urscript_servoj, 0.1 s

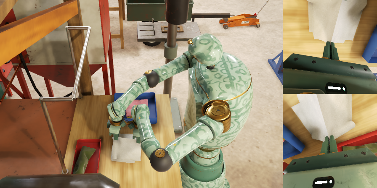R joints 84 -20 -76 41 101 -112 -74, 528 119 84, 6 -2 -100, 19 98 -1, 4. L joints 88 40 -90 119 111 -105 102, 411 141 83, 4 -1 -100, -19 -98 0, 2. Torso joints 330. Base. Camera 403 1072 1235, 0 -75 -66, -100 1 0
servoj([1.4666, -0.3420, -1.3312, 0.7241, 1.7631, -1.9493, -1.2873]) # right
rq_move(245) # right
servoj([1.5272, 0.7012, -1.5738, 2.0812, 1.9378, -1.8328, 1.7726]) # left
rq_move(249) # left
set_torso([0.330])
set_base([0.000, 0.000, 0.0000])

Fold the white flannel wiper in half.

servoj([1.4715, -0.3396, -1.3284, 0.7323, 1.7708, -1.9593, -1.2778]) # right
rq_move(241) # right
servoj([1.5159, 0.7017, -1.5762, 2.0806, 1.9221, -1.8262, 1.7694]) # left
rq_move(255) # left
set_base([0.000, 0.000, 0.0001])
